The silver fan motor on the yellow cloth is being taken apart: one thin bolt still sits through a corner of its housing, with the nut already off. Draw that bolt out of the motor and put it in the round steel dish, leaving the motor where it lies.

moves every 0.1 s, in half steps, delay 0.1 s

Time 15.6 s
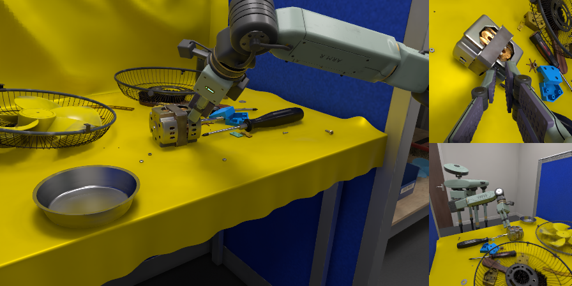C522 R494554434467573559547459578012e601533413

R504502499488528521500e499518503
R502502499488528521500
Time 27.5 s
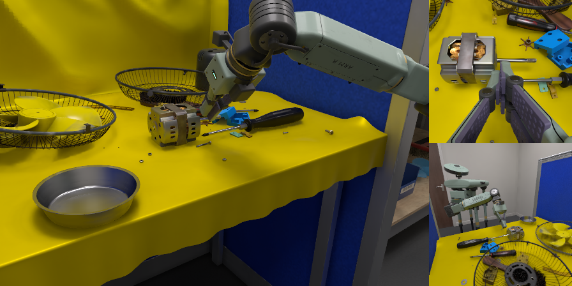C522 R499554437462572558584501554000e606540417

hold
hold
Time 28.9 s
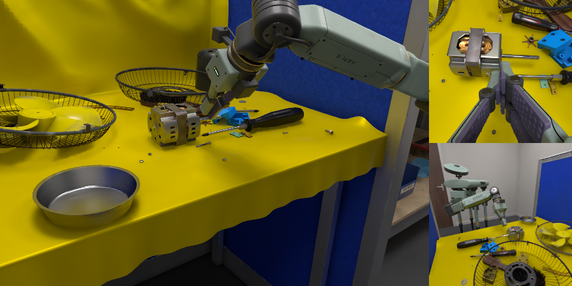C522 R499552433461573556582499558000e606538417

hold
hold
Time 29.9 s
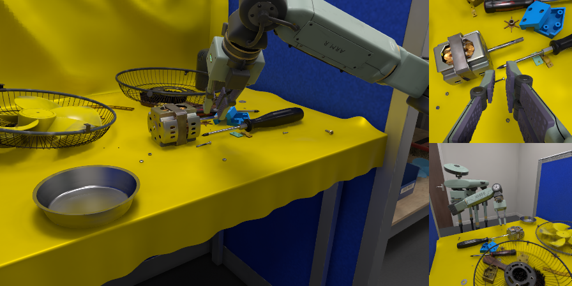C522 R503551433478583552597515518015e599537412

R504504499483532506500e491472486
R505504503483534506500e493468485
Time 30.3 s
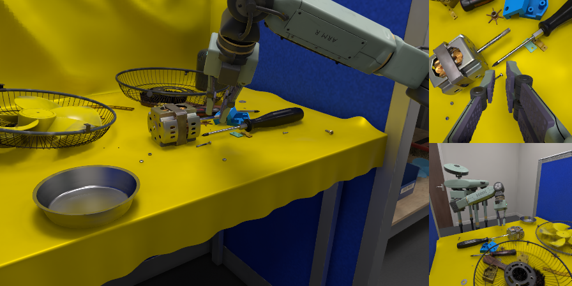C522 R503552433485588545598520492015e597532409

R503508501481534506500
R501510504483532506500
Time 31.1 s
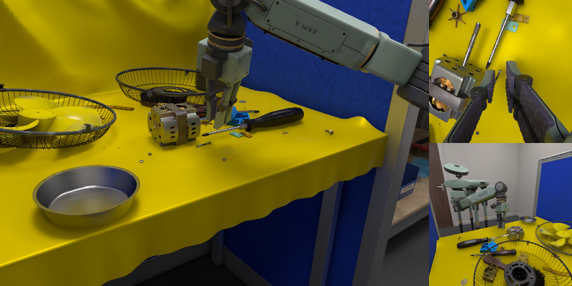C522 R503557434494597525579520441015e589531403

R496518506484532507500
R494518506484534507500
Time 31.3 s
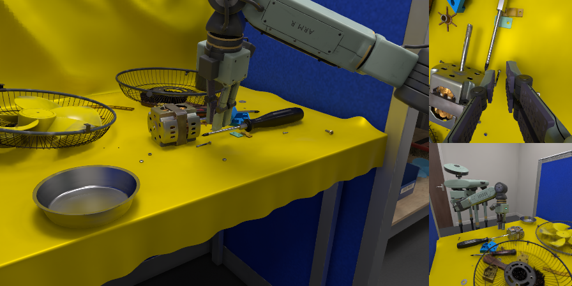C522 R503559435494598520570518431015e588532402

R493520504483534506500
R495520504483530506500
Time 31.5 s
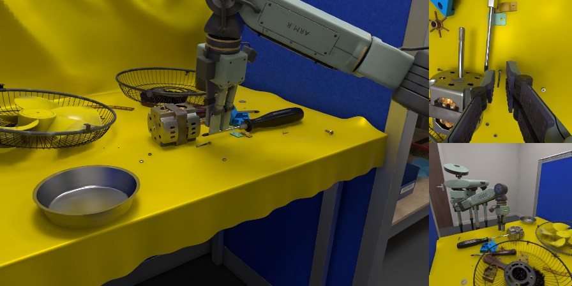C522 R502561435494599514560515422015e586532401

R497512503490518503500
hold
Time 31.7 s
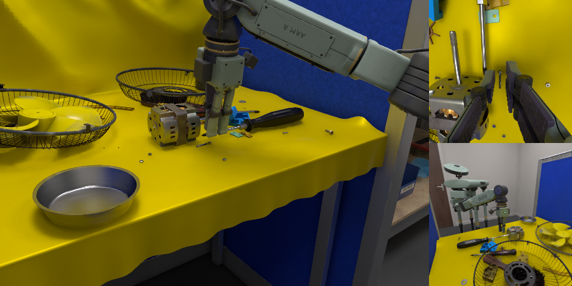C522 R502563436494599510554512417015e585533400

R499498498501502502500
hold
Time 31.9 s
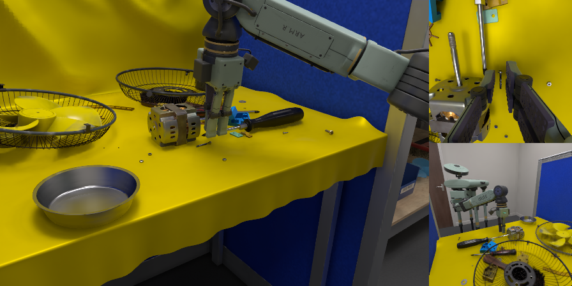C522 R502563436493599510553512416015e585533400

R501500502500500500500
R500500500
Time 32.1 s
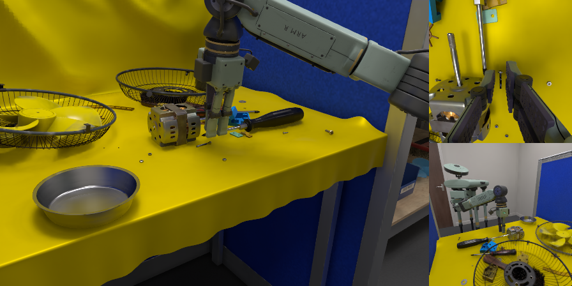C522 R502563436493599510553512416015e585533400

hold
hold
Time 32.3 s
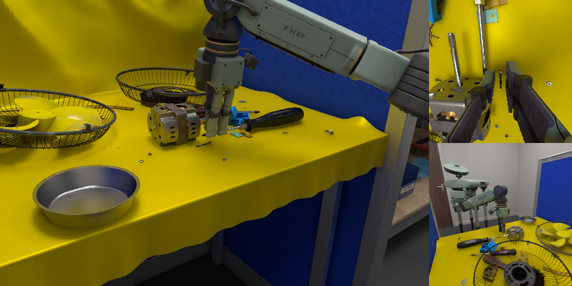C522 R502563436493599510553512416015e585533400

hold
hold
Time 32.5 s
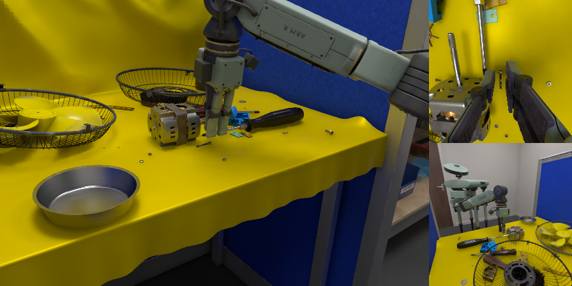C522 R502563436493599510553512416015e585533400

hold
hold
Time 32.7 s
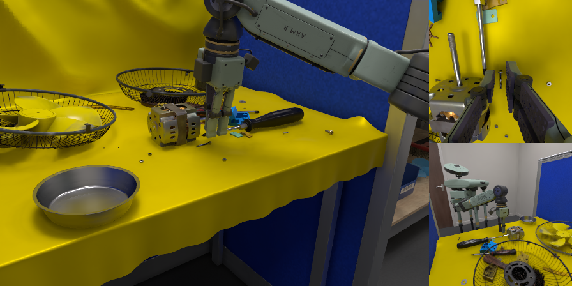C522 R502563436493599510553512416015e585533400

hold
hold
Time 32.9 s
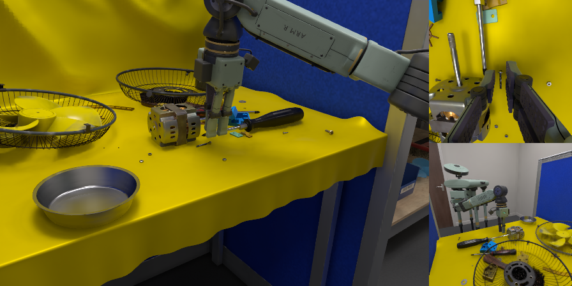C522 R502563436493599510553512416015e585533400

hold
hold
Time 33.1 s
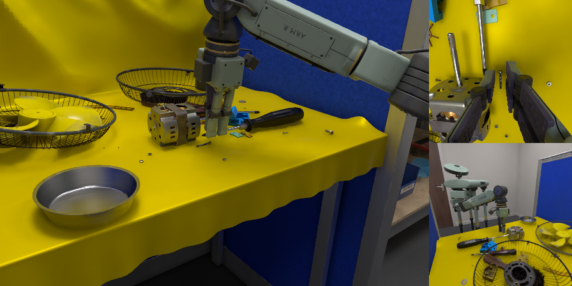C522 R502563436493599510553512416015e585533400

hold
hold
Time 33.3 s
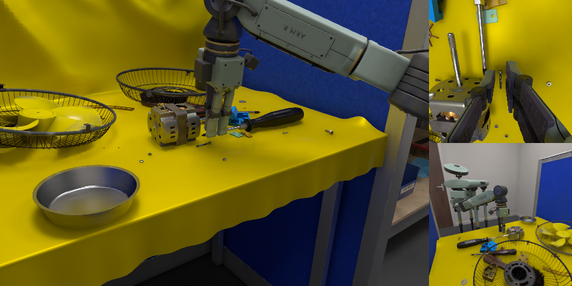C522 R502563436493599510553512416015e585533400

hold
hold
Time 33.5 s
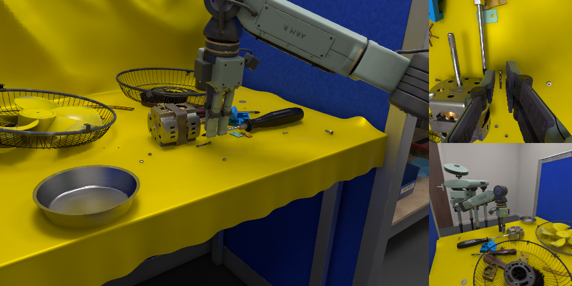C522 R502563436493599510553512416015e585533400

hold
hold
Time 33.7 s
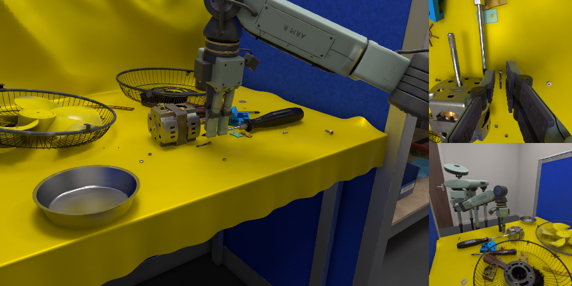C522 R502563436493599510553512416015e585533400

R496514501497500499500
R494526502
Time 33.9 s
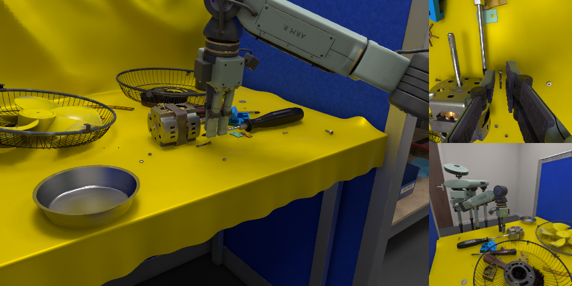C522 R501563436494599510553512416015e585533400

R494530500495500497500
R496522501494500496500
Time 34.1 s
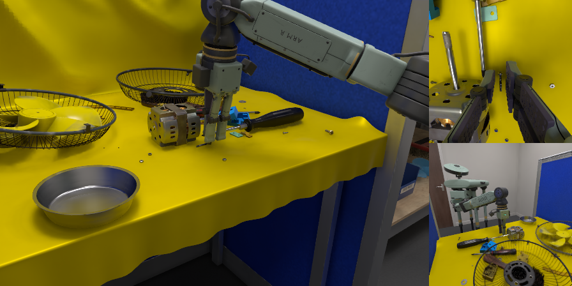C522 R501567436495600508553510416015e584534399

R496516501494500496500
R498510501495500497500
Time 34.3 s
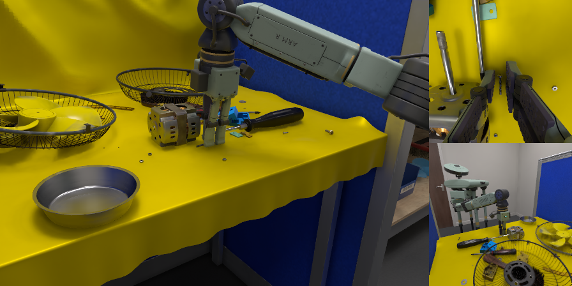C522 R500569436497600506554507416015e581534395

hold
R500504500
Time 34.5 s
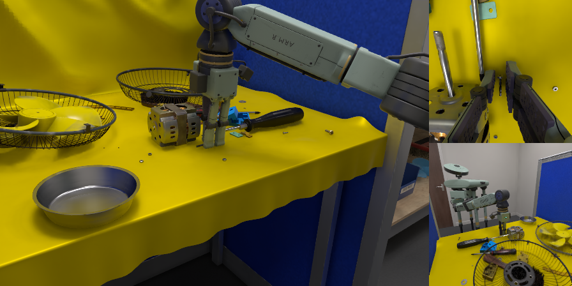C522 R501569436497600504554505416014e579533394

hold
R500504500500500500485
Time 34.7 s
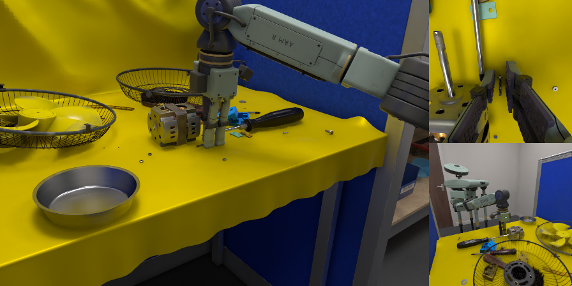C522 R501569436497600504554506416014e580534394

hold
hold
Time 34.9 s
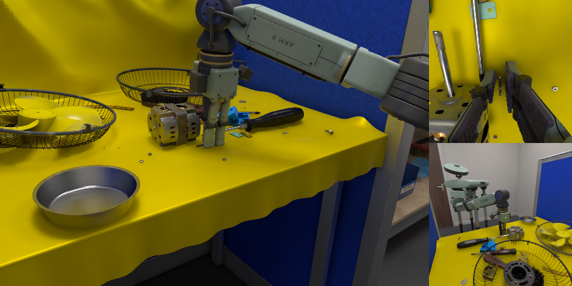C522 R501569436497600504554505416008e580534394

hold
hold
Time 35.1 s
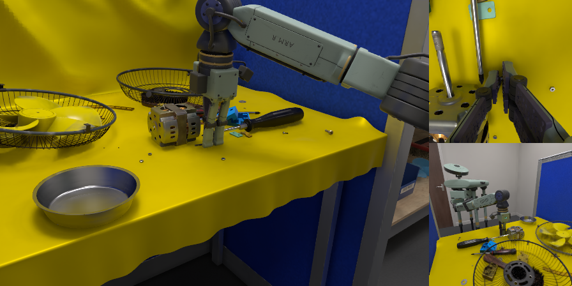C522 R501569436497600504554505416004e580534394

hold
R501498502503500501500
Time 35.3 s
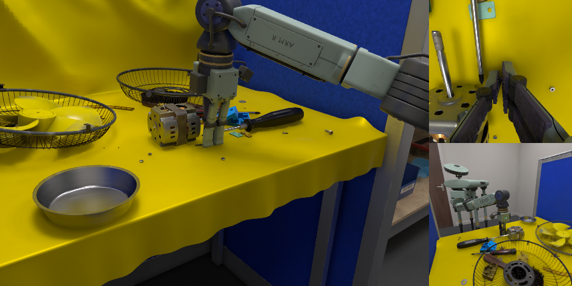C522 R501569436497600504554505416004e580534394

R500492500505500503500
R503482497508500504500
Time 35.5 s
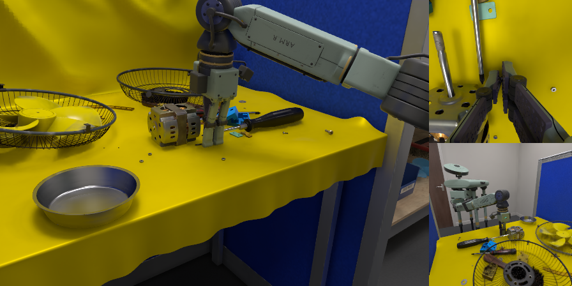C522 R501569436496600506554507416004e582534397

R505470490511500507500
R506472492508500506500
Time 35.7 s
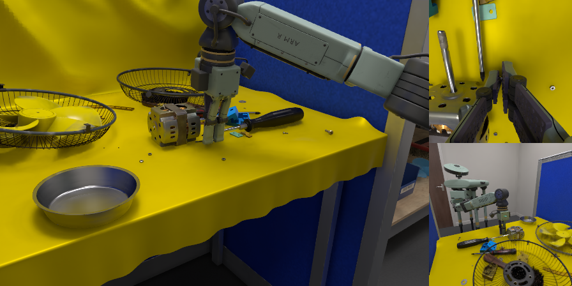C522 R501566435494599510553512416004e585534401

R504484494
hold
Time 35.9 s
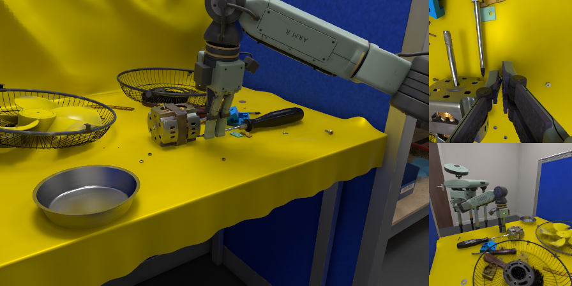C522 R502563435493599512553514416004e587534402

R500500500
hold
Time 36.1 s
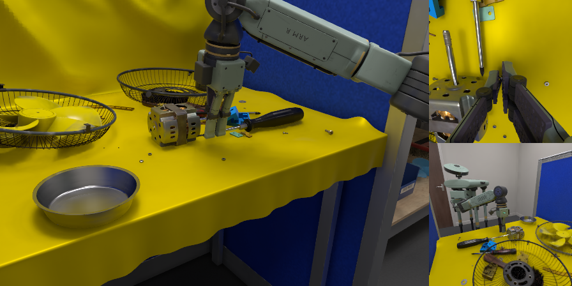C522 R502563435493599512553514416004e587534402

R500494494501496502500
R502484480501490502500
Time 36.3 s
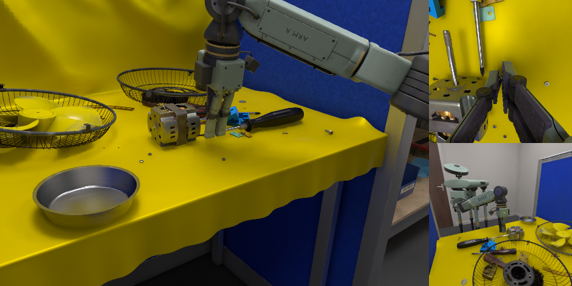C522 R502563434492599512554514417004e587534403

R498476463503484501500
R486470444503478501500
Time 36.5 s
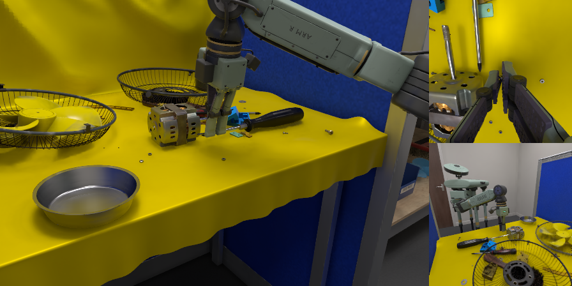C522 R502561431491599512558515420004e589534404

R471472431503472503500
R461474424503468503500
